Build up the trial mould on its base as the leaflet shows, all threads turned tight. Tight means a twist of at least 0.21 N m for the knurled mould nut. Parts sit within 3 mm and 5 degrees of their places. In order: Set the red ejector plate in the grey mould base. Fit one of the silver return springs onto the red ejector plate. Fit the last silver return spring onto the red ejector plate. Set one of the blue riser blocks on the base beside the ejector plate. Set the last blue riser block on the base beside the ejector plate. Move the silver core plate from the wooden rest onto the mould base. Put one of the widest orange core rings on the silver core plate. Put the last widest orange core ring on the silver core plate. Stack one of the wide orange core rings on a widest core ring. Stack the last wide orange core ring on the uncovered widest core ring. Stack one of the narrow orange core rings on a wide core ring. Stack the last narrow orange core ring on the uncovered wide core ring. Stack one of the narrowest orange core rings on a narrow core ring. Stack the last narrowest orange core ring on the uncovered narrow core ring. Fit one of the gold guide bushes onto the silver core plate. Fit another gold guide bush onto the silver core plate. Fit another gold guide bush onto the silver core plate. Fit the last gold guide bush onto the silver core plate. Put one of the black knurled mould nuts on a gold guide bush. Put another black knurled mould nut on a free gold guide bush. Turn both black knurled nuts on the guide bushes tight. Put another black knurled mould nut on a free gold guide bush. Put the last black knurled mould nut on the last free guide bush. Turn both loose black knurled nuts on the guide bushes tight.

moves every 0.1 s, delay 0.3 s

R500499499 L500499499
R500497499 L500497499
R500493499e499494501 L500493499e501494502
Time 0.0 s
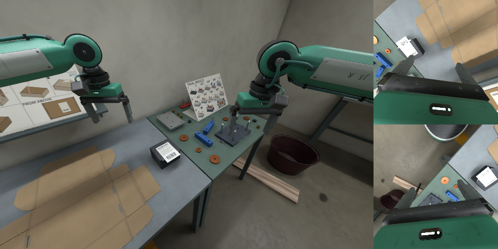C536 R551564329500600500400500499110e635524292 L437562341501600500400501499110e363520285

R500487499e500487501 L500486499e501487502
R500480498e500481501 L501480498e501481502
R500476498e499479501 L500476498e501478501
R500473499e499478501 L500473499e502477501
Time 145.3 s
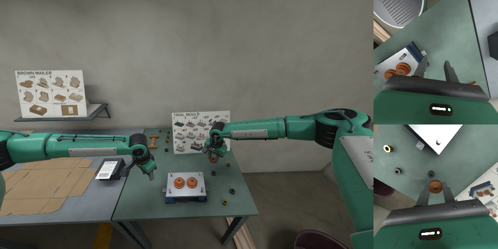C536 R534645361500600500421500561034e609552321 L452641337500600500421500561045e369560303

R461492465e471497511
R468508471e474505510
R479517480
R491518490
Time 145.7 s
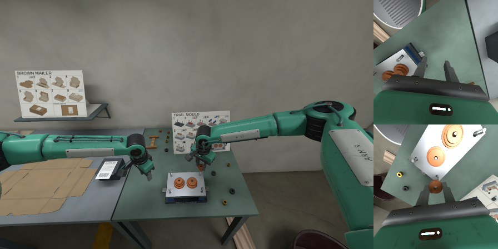C536 R515638344500600500421500561034e597549326 L452642337500600500421500561045e369560303

R499512497
hold
hold
hold
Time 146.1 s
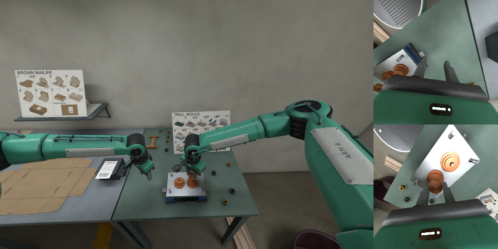C536 R507645337500600500421500561034e592553328 L452641337500600500421500561045e369560303

hold
hold
hold
R502500500 L502499499
hold
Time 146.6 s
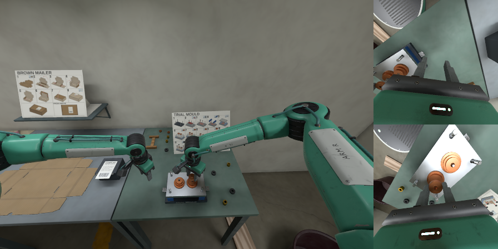C536 R507645337500600500421500561034e592553328 L452641337500600500421500561045e369560303

hold
hold
R501502499
R502505499
R502505499
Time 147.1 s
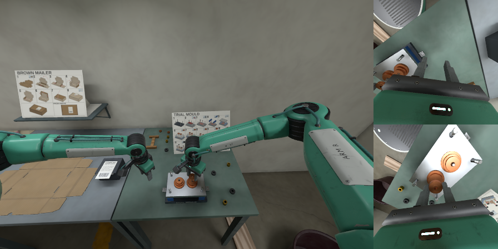C536 R508646338500600500421500561034e592553328 L452641337500600500421500561045e369560303

R501504499
R500505499
R500507499
R500509499
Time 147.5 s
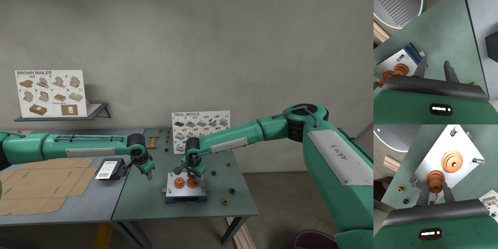C536 R508648338500600500421500561034e592554328 L452641337500600500421500561045e369560303

R501510499
R501508499
R501504499501500500500
R501501499
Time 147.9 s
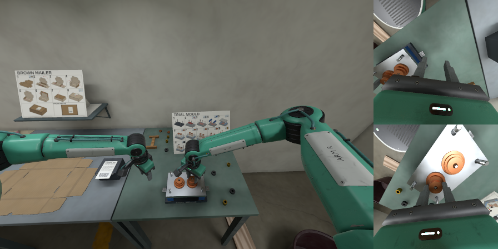C536 R508652338500600500421500561034e591557328 L452641337500600500421500561045e369560303

hold
hold
R501500499500500500510
hold
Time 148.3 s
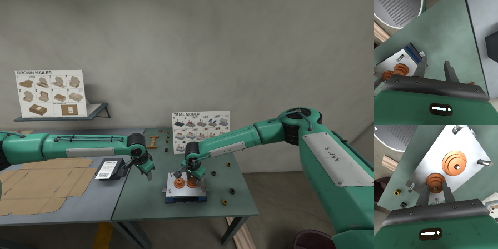C536 R508654338500600500421500561034e591558328 L452641337500600500421500561045e369560303

hold
hold
R500496499 L498499499
R500490499 L493499499
R501482499 L485499499
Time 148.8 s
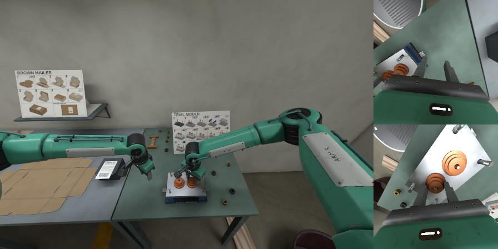C536 R508654338500600500421500561044e591558328 L452641337500600500421500561045e369560303

R501473499 L475499498
R500472499 L468499498
R500478498 L466499498
R500487499 L471499499e484497481
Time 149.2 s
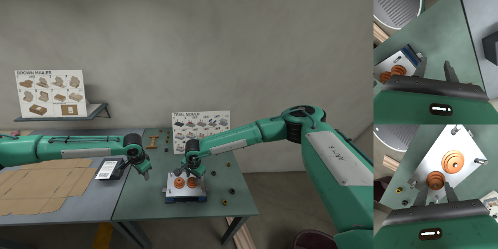C536 R508647338500600500421500561044e592554328 L445641337500600500421500561045e364560298

L481499499e491496488
L491499500
L497499500
hold
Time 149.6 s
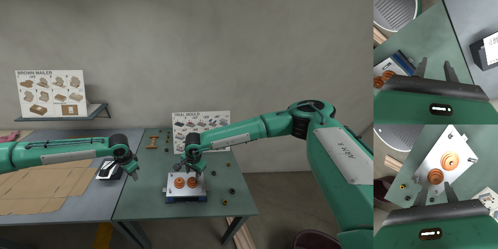C536 R508641338500600500421500561044e594551327 L433642337500600500421500561045e357560289

hold
hold
B500502497
B501506488
B503512475
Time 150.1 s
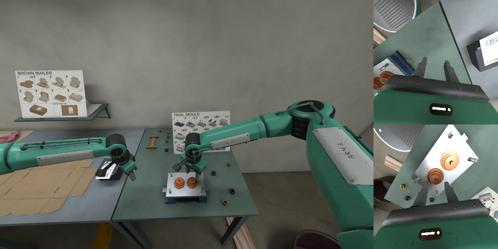C536 R508641338500600500421500561044e593551327 L432642337500600500421500561045e357560289

B505519462
B507525450
B509530441
B510533433
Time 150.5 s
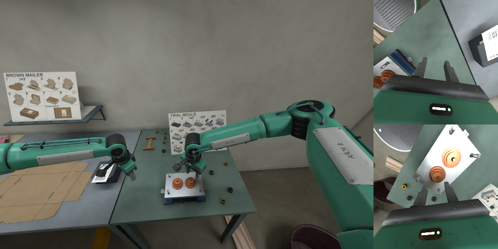C536 R508641338500600500421500561044e593551328 L432641337500600500421500561045e356560289

B510536428
B511537425
B511537424
B511536426
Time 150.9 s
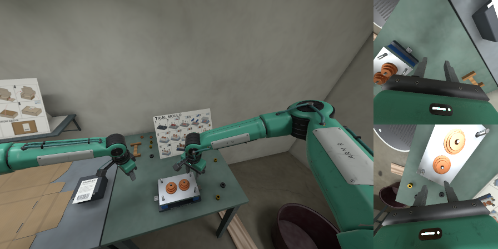C536 R508641338500600500421500561044e593551327 L432642337500600500421500561045e357560289

B510534431
B509531438
B507526447
B506521458
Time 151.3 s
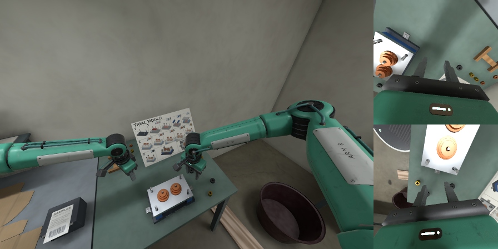C536 R508641338500600500421500561044e594551327 L432642337500600500421500561045e357560289

B504515470
B502508483
hold
hold
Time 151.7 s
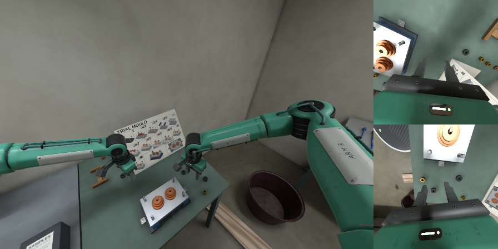C536 R508641338500600500421500561044e594551327 L432642337500600500421500561045e357560289

hold
hold
hold
R501501499 L501501499
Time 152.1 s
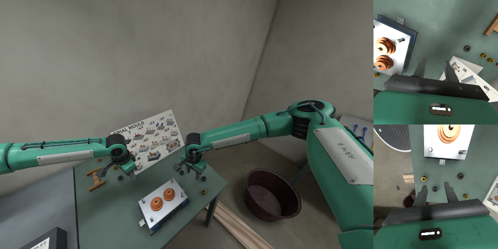C536 R508641338500600500421500561044e593551327 L432641337500600500421500561045e356560289

R501506499e500508500 L501506499e501508502
R501514499e500517500 L501514499e501516502
R501522499e500524500 L501521499e501523502
R501526499e499526501 L501525499e501526503
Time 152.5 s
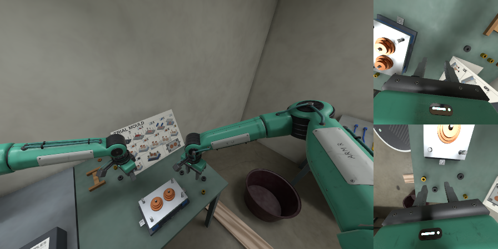C536 R508641338500600500421500561044e593551327 L432642337500600500421500561045e357560289

R501524499e499524501 L501524499e501523503
R501518499e499520500 L501518499e501518502
R501518499e500521500 L501518499e501519502
R501519499e500522500 L501518498e501521501
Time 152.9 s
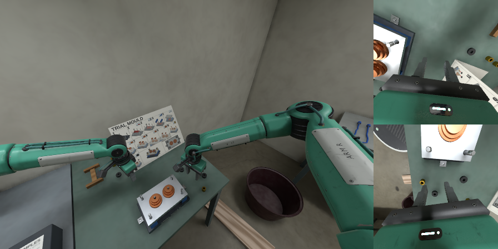C536 R508643338500600500421500561044e593552327 L432644337500600500421500561045e357561289

R501515499e500519500 L501515499e500520501
R501507499e500512500 Le500512501
Re499504500
hold
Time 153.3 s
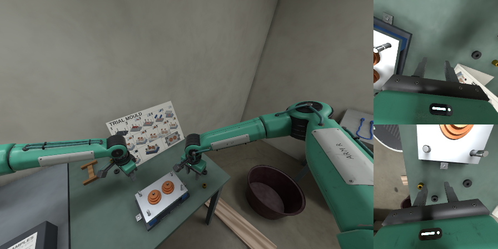C536 R508642338500600500421500561044e593552327 L432643337500600500421500561045e357560289

hold
hold
R507497500 L494500499500499500500
R516492499 L485501498500497500500
